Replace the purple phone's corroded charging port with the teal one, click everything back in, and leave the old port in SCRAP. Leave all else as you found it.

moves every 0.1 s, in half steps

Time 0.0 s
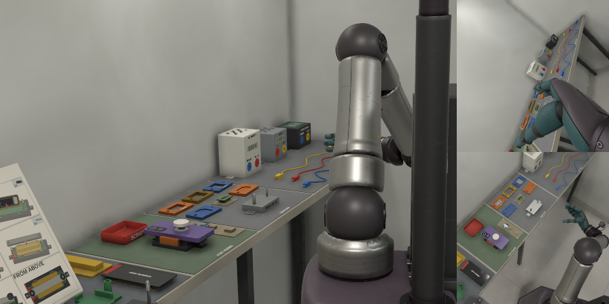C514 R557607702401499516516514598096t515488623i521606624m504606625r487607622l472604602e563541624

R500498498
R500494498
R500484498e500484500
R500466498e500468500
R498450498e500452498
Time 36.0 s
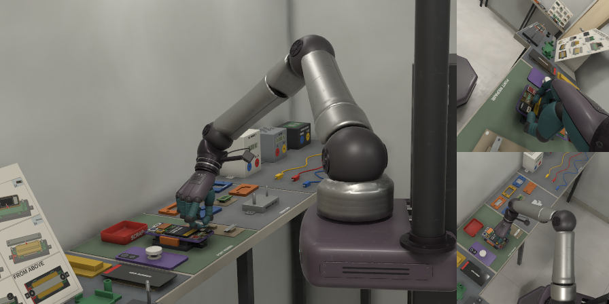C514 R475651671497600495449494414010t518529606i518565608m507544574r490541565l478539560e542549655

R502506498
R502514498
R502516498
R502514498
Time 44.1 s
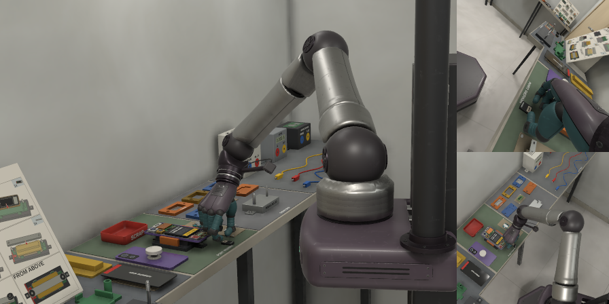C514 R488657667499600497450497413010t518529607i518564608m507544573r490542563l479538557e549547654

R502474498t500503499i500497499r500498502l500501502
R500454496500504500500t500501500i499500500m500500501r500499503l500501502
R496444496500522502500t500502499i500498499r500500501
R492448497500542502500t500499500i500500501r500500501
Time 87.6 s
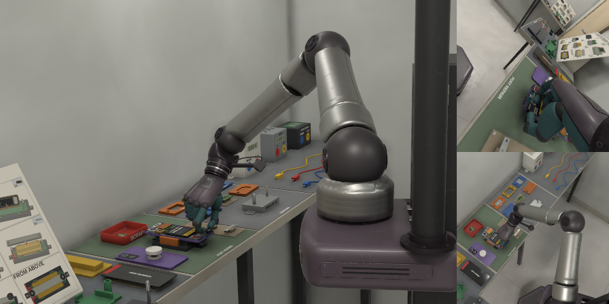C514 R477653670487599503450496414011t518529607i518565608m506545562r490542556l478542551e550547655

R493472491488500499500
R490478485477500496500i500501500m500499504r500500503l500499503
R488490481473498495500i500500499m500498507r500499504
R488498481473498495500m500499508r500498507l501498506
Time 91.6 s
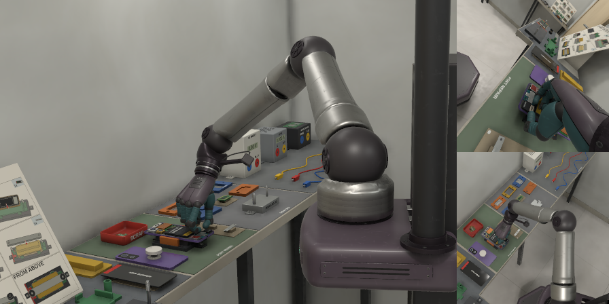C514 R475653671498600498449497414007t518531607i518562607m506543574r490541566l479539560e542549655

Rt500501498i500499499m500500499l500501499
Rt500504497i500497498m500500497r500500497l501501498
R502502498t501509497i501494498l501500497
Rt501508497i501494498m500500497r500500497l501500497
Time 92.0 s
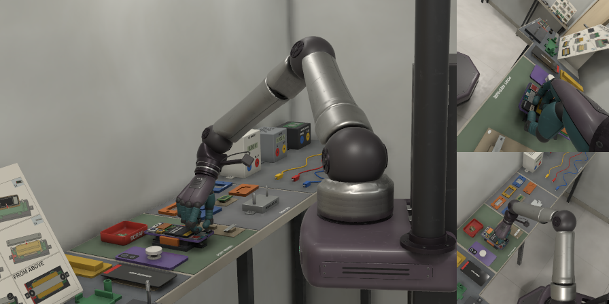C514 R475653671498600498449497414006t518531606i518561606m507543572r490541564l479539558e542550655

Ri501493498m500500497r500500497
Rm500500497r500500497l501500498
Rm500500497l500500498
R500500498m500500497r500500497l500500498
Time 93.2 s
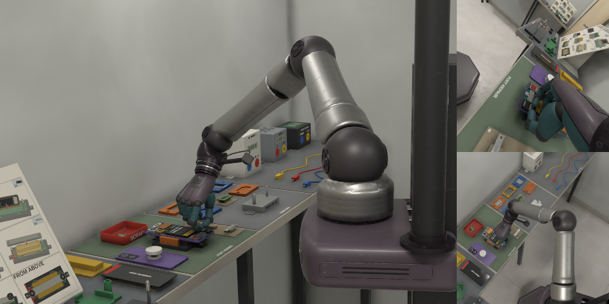C514 R475653672498600498449498414001t518533606i519554605m507544563r490542556l478541551e542549655

Ri500498500
Rt501507497i500500501m500500501r500501500l500500501
Rt500502498i499505502m500500504r500497503
Rt500497501i498510503m500500506r500496506l501499504
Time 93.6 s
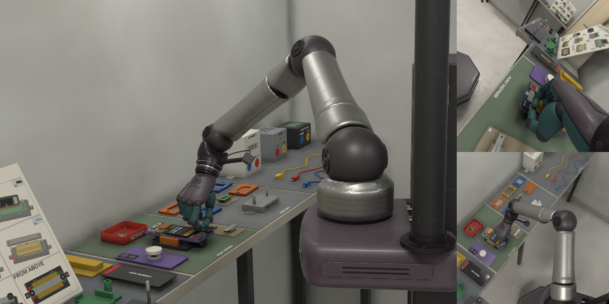C514 R475653672498600498449498414000t518534607i519554605m507545564r490542557l478542552e543549655

Rt500495500i498510502m500499506r500498509l501498504
Rt500495500i499507501
Rt500497499m500500503l500499502
Rm500500505r500500502l500500502
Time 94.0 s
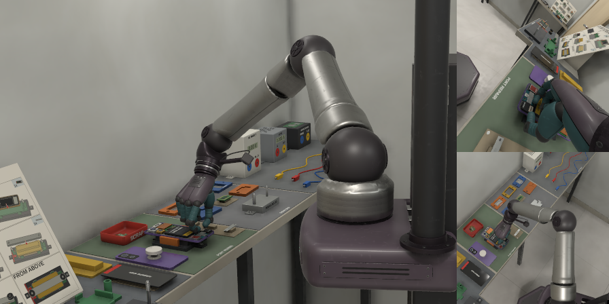C514 R475652671498600498449497414009t518529607i518563608m507544570r490540565l479540556e542549655

Rt500501499l500500502
R502496498t500501500
R502494498l500500502
R502490498
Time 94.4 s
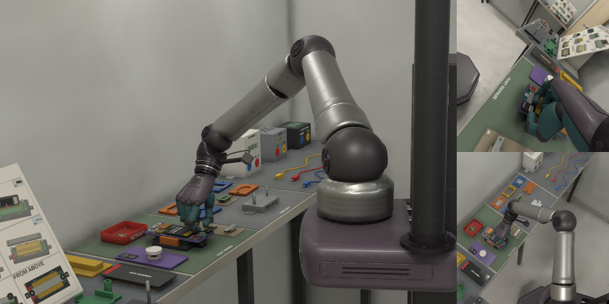C514 R475652671498600498449497414009t518530606i518564608m507544574r490540566l478540558e542549655

R502486498
R502484498l501499501
hold
hold
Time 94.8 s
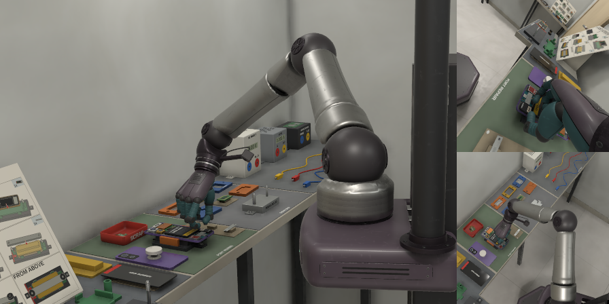C514 R475650671498600498449498414009t518530606i518564608m507544574r490540566l479539560e543548654

hold
hold
R502478500500504500500t500502499i500499499
R506462501500512500500t500504498i500496498m500500498r500500498l500501498
R513460509500530500500t500501500i500499500m499500500r500500499l500501500
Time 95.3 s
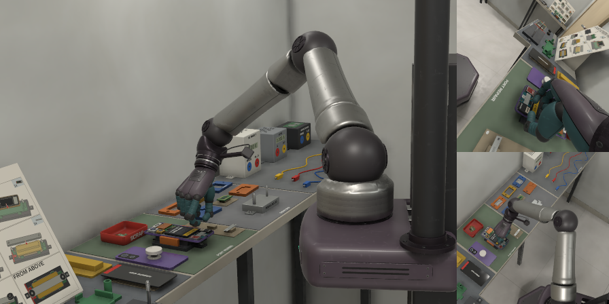C514 R475648671499600498448497415007t518531606i518563607m507544574r490540566l479539559e544546654

R522472516500548500500t500503499i500497499m500500498r500501498l500500499
R528486521500564500500t500499501i500501501m500500501r500500501l500500501
R533494525500574500500
R535496526500580502500t500498501l500500501
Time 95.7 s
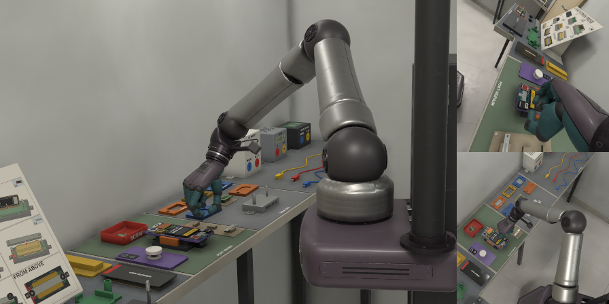C514 R479645675498600498424498435006t518532606i518562607m507544573r490540566l479539559e551540650

R535498528500582502500
R535498528500582502500
R535498528500582500500
R535500526500582500500
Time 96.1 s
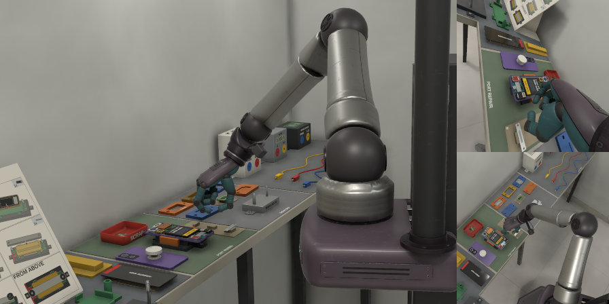C514 R484644680497600499403497476007t518531606i518563607m506544574r490540566l479539560e559534646

R535500526502582500500
R535498528502582500500
R535502526502578500500
R531520523500570500500
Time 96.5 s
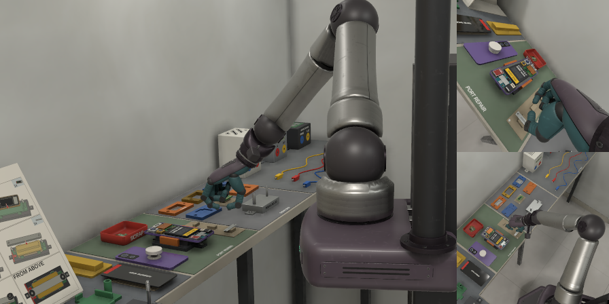C514 R489644684497600501401497517007t518531606i518563607m506544574r490540566l479539560e563529641

R526540519500556500500
R515554512500536500500
R509554505
R502538500
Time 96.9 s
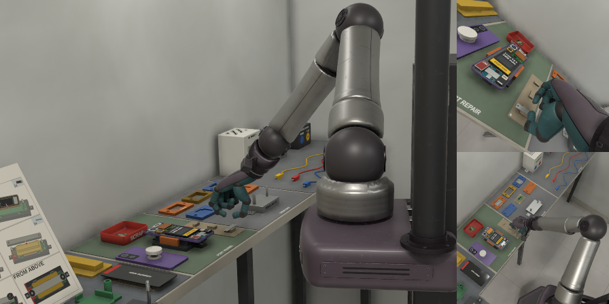C514 R493652687497600501411497546007t518531606i518563607m506544574r490540566l479539560e566533644

R502520498
hold
hold
R500500498
hold
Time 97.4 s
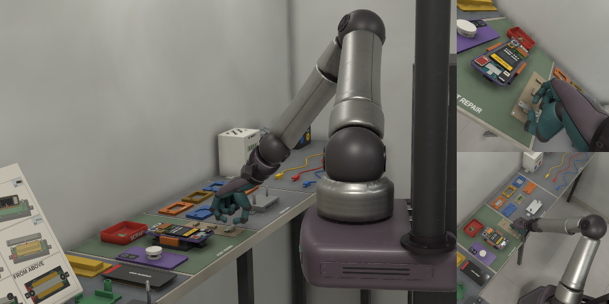C514 R493655687497600502411497546007t518531606i518563607m506544574r490540566l479539560e567536646

R500504498
R498512498500502502500
R498516498
R498516498
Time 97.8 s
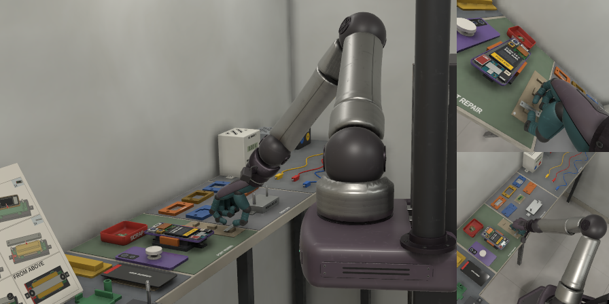C514 R493656687497600501412497547007t518531606i518563607m506544574r490540566l479539560e568538647

R500512498502502500500
hold
hold
hold
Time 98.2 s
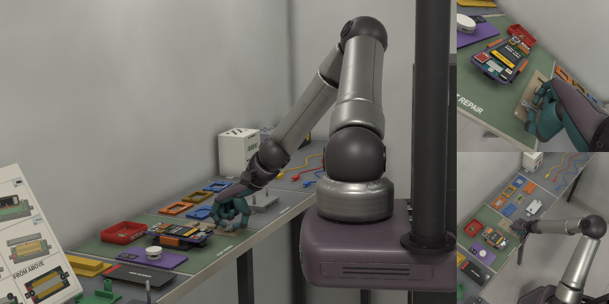C514 R493658687497600502412496548007t518531606i518563607m506544574r490540566l479539560e569540648

hold
Rt500505500i500496500
hold
Ri500495500
Ri501495500
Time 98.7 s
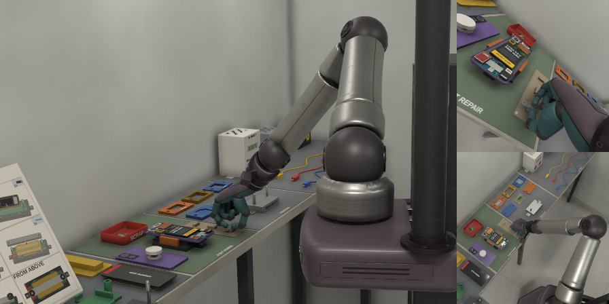C514 R493658687497600502412496548000t518536606i518559608m507544574r490540566l479539560e569540648

Ri501495500
Rt500497500i500499500
Rt500500498i500498498m500500499r500500499l500500499
Rt500503497i500497497m500500497r500500497l500500497
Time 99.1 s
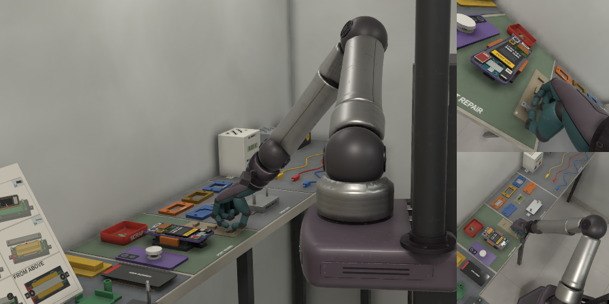C514 R493658687497600502412496548001t517534606i519556607m507544573r490540566l479539559e569540648

Rt501505498i501495498l501500497
Rm500500497r500500497
Rm500500497r500500497l501501498
Rt500505498m500500497l500500498
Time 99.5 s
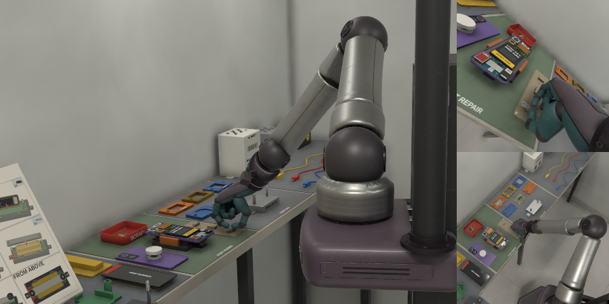C514 R493658687497600502412496548001t518534606i519556608m507544570r491540562l479540556e569540648

R500496498m500500497r500500497l500500498
R500494498m500500497r500500497l500500498
R500488498
R500484498m500500497r499501498l500501498
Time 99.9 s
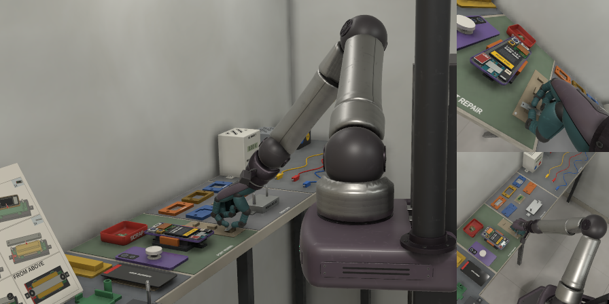C514 R493657687497600502412496548001t517534606i519556608m507544566r491540559l479540553e569539648

R500472498
R500460498
R490450485m500501498r500501498l500501498
R472450463500498500500
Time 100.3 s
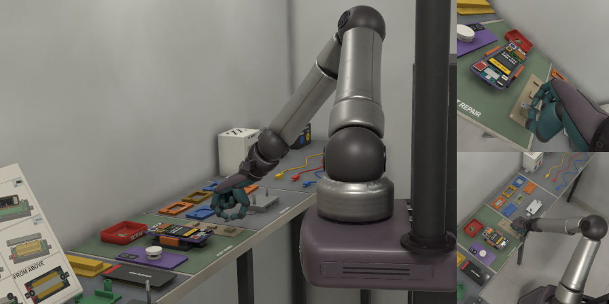C514 R492651686497600502412496548001t517534606i519556608m507545563r490541557l478541552e567534644

R451460435
R433474415500496500500t501505498r500502499
R428488407502496500500
R428498409502496502500e475504507
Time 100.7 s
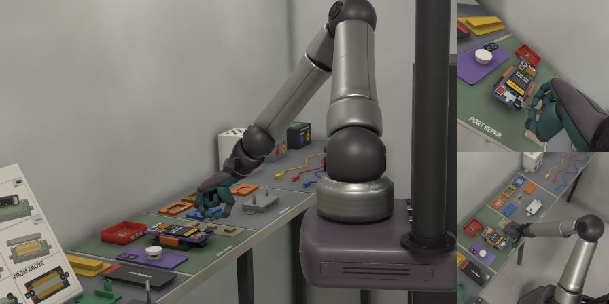C514 R481647674497600503411496546001t518534607i519556608m507545563r490543556l478542551e562528641

R442506426e482516516
R460518448500498502500e493528525
R479520470500498500500e497528524
R490516485e500522518
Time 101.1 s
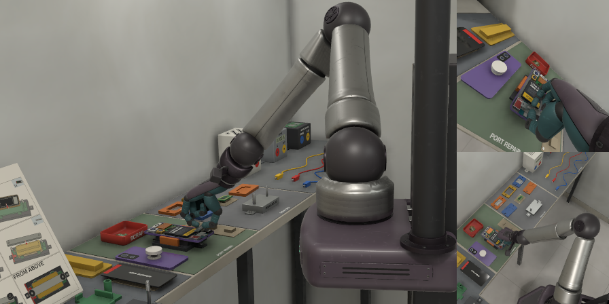C514 R475649665496600503411495545001t518534607i519556608m507545563r490543556l478542551e559532644

Re501510508
hold
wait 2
R502502500500506500500
R502504500500514500500
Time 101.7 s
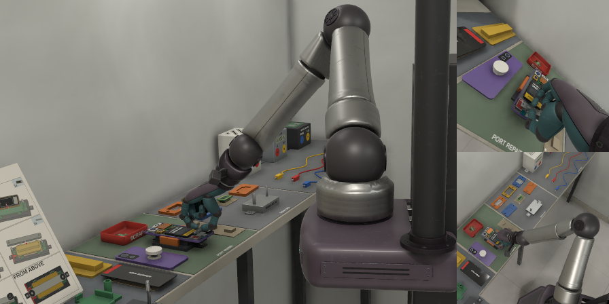C514 R475650665496600503411495545001t518534607i519556608m507545563r490543556l478542551e559533645

R502506500498520500500
R502506500498520498500
R502508500500514498500
R502510500500510500500
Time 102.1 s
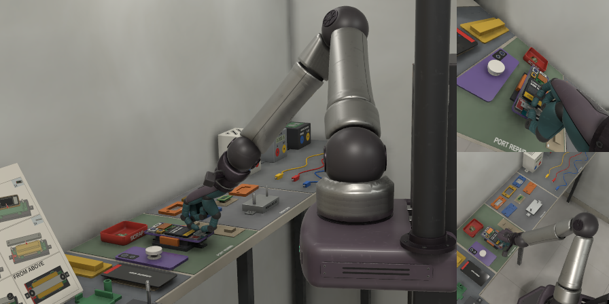C514 R475651665497600502416496553001t518534607i519556608m507545563r490543556l478542551e558534646

R502508498500504500500
hold
hold
hold
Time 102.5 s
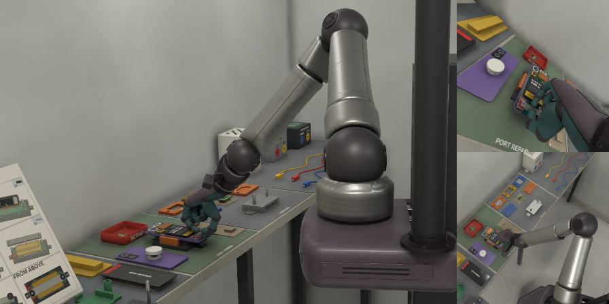C514 R475652665497600502417496556001t518534607i519556608m507545563r490543556l478542551e558535647

Rt500502499i500498499
Rt500500501i500499500
Rt500498500i500502500
Rt500496501i500504500
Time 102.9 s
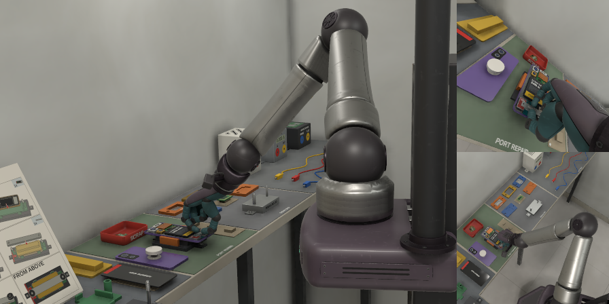C514 R475652665497600502417496556001t518534607i519556608m507545563r490543556l478542551e558535647

Rt500497500i500505500m500500501
Rt500499500i499504500m500499505r500499502l500499501
R500492500500500502500t500501499m500498507r500498506l500498505
R498480500502500504500m500498508r500499504l500499504
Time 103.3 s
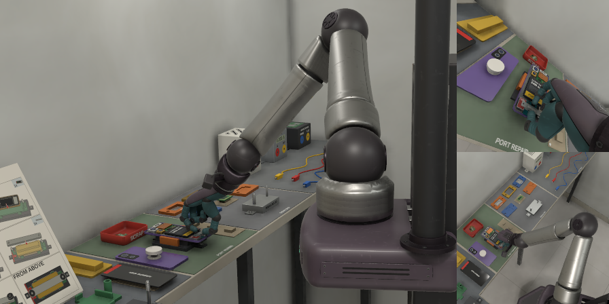C514 R475652665497600502417496556006t518532607i518561608m507544567r490542558l478540552e559535647

R494476503505496510500m500500506r500499506l501499506
R488480503510492515500m500501504r500499505
R486492505512492519500m500500502r500499505l501499504
R487498507512492519500m499500502r500500502l500500502
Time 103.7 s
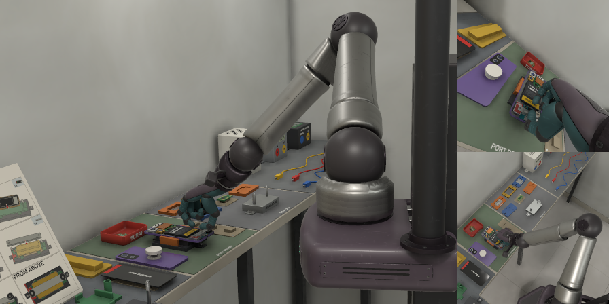C514 R473649666491599506416489553005t518532606i518562608m507543573r490540565l479539558e565539648

R490504505508494515500r500500501
R494508503505496510500
R498510500
R500510500
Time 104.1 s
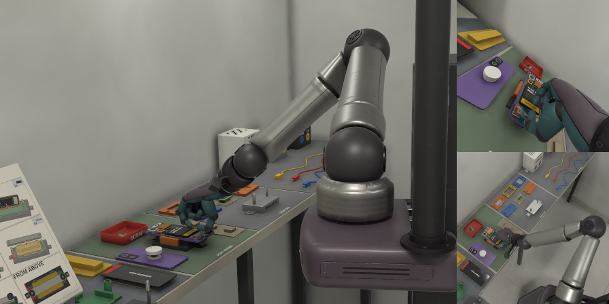C514 R472651667484598509415481550005t518532606i518562608m506543574r490540566l478539559e571547652

R500508500
R500508498
R500508498
R500510498
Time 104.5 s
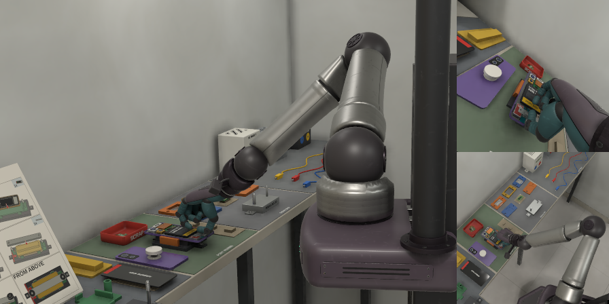C514 R471652667484598510415481550005t517533605i518562608m506543574r490540566l479539559e572549653

R500510498
R500512498t500499502
R500516500t500498503
R500518500
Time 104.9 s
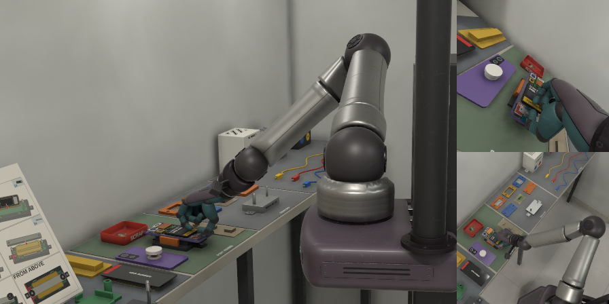C514 R472652667484598510415481550004t517534604i518562608m506543574r490540566l479539559e572549653

R498520500t500497504
R498522500
R498524502t501496506
Rt501495507
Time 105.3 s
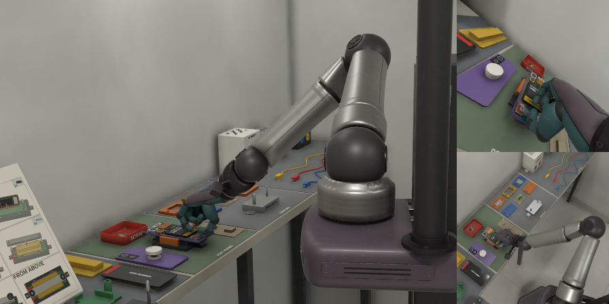C514 R472653667484598510415481550002t517535603i518562608m506543574r490540566l479539559e571549653

R496510502t501494508e509520507
R496490502t501493508
R500482500498500496500t501492508
R509484493493500487500t501492507
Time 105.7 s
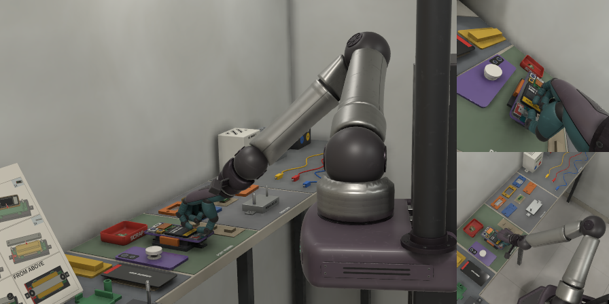C514 R472652667484598509415482550003t518534607i518562608m506543574r490540566l479539559e571547652

R517490488488500481500t500493504
R519494486488500479500t500495502
R515500490490500485500t499497500
R508506495t499503497
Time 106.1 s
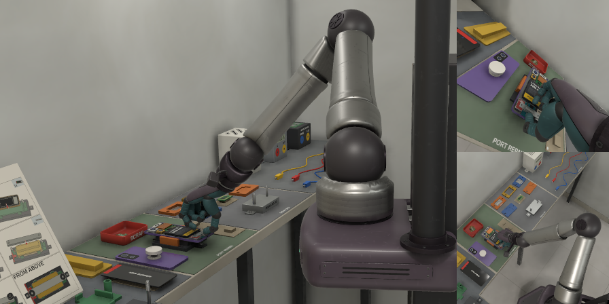C514 R475651665495600503414494550011t518527611i518562608m506543574r490540566l479539559e561535646

R504512498t499505496
R502516498500500498500t500505496
R502514498
hold
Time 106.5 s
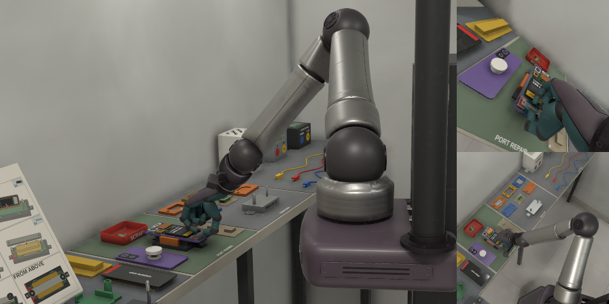C514 R475653665497600502414496551006t517532607i518562608m506543574r490540566l479539559e559535647

R500504500
R500504500t500501500
hold
Rt500501500
Rt500504501i500495500
hold
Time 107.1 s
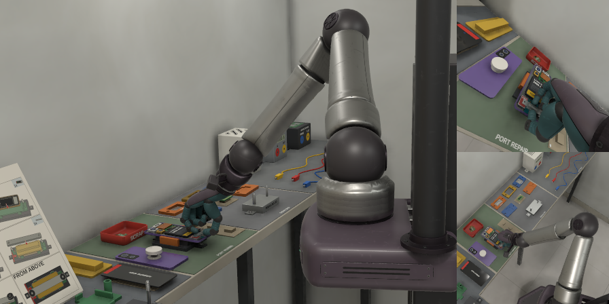C514 R475653665497600502414496551004t517533606i518561608m506543574r490540566l479539559e559535647

Ri501495500
Ri500499499
Rt500502500i500500499
Rt500499499i500496498
Rt501502498i502492496m500500498r500500498l500500498
Rt501505497i502489495m501500497r500500497l501500497
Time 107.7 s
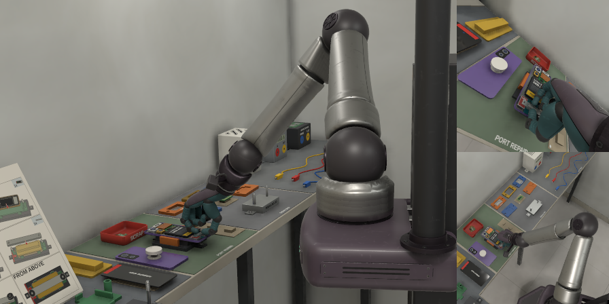C514 R475653665497600502414496551001t518535605i519558608m506543573r490540565l478539558e559535647

Rt501507497i502490495m501500497
Rt501508497m500500497r500500497l501501498
Ri502490495m500500497r500500497l501500498
R502498498t501508496m500500497l500500498
R502496498m500500497r500500497l500500498
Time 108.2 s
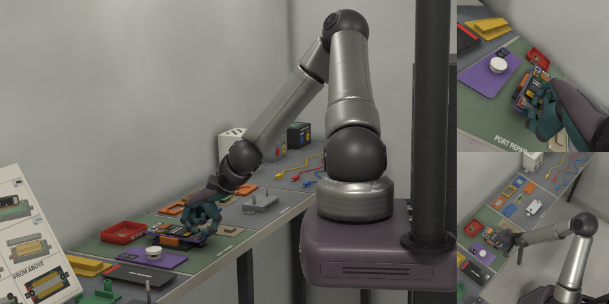C514 R475653665497600502414496551001t518535606i519558608m506543569r491540561l479540555e559535647

R502494496
R502492496m500500497r500501497l500501498
hold
R502492496i501490494m500500497r499501498l500501498
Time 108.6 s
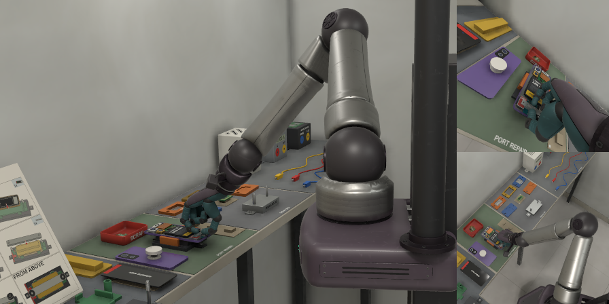C514 R475653665497600502414496551000t518535606i519558609m506543566r491541558l479540553e559535647

hold
hold
R502494498t500504498i500495497
Rt501500500i501500500m500500501r501500500l500500501
Rt500498500i500502500
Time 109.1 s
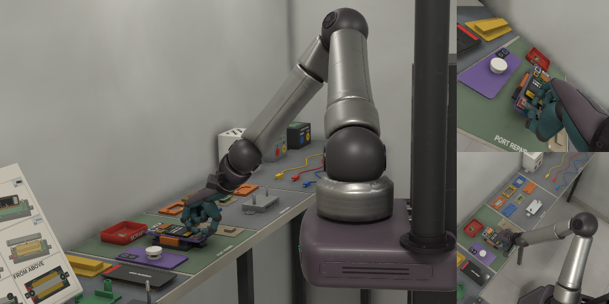C514 R475653665497600502414496551000t518535606i519558609m506543564r490541557l478541552e559535647

R502490498t500495500i500504500
R502482498t499490500i499512499m500500503r500499502l500500501
R500470498t497480505i497521502m500500506r499499504l500500502
R500456498t496481507i497520505m500500506l501497503
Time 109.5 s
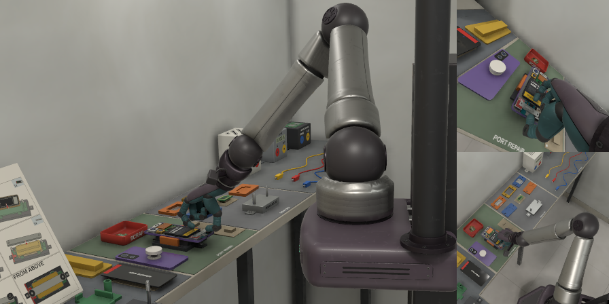C514 R475649665497600502414496551023t516520609i517574610m506543569r490540559l478541554e558532645

R500448498t498486506m500500506r500500506l501498504
R500458498i499505503l500499502
Rm500500503r500501503l500500502
Rt499499500r500500502l500500502
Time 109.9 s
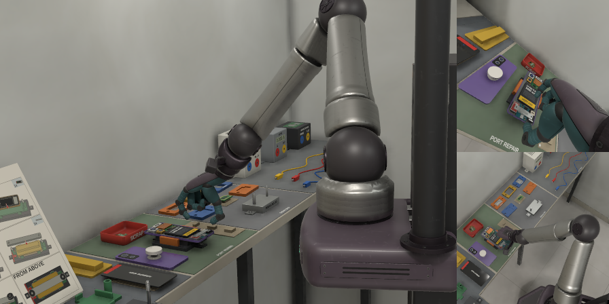C514 R475644665497600502414496551037t515511613i515583614m506543574r490540564l478539557e556525638

Rt500499500
Rt501500500l500500502
R502498498t501500500r500500501
Rt500500501i499501501
Rt501496505i499506506
Rt503488509i499514509
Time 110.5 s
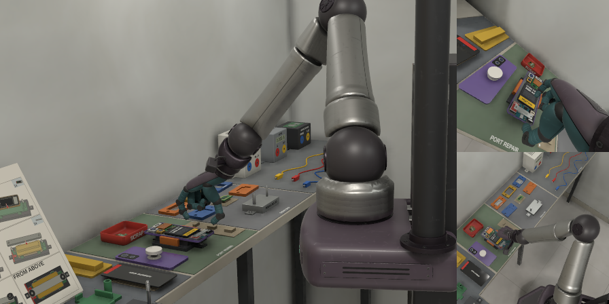C514 R475643665497600502414496551042t516508617i514588619m506543574r490540566l478539559e556524638

Rt500481509i501519508
Rt498483505i501515503
Rt500490501
Rt499496499
hold
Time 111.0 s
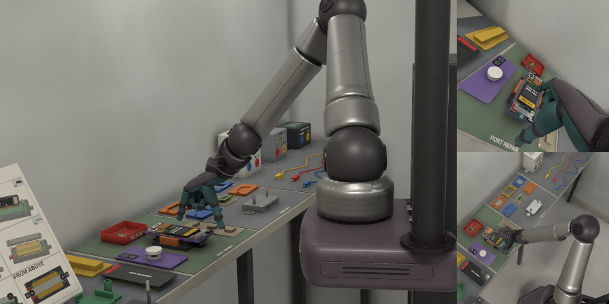C514 R475643665497600502414496551071t515488623i515606624m506543574r490540566l478539559e556524638

hold
R495498492506492501500t500511501i500489502
R491496487514480503500
R484494478525466505500t500513501i500487501
R477492472533454509500t500511500i500489500e562554538
